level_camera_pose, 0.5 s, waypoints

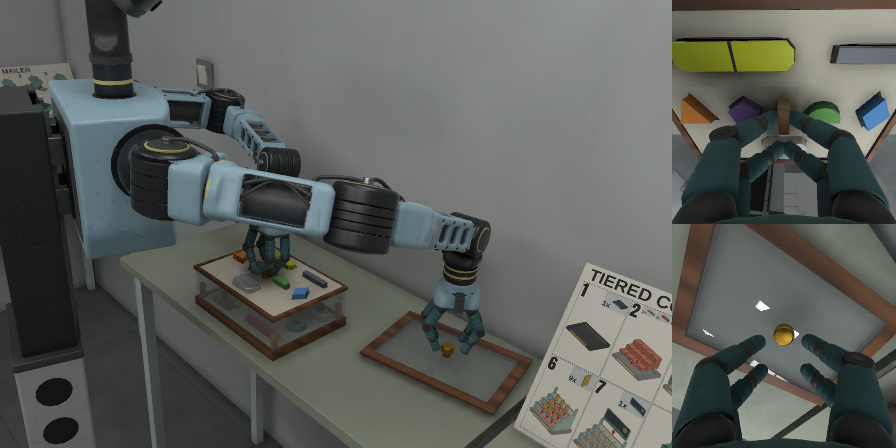R 244 645 953, -1 100 0, 100 1 -10, 37, tips 18 -27 131, 19 26 131, -19 27 131, -19 -27 131. L -123 586 1104, -13 99 -11, 68 1 -73, 6, tips 19 11 130, 19 -11 130, -19 -5 128, -19 5 128. Base. Camera 704, 2 40 92, 100 -4 0
R561661488499600500600501490037t500500500i500500500m500500500r500500500 L469647526487599489568501427006t500500500i500500500m500500500r500500500 B500500500

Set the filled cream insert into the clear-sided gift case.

R561661488500600500600500490037 L469648526487599489568501427000t500485493i500526485m500520488r500481489
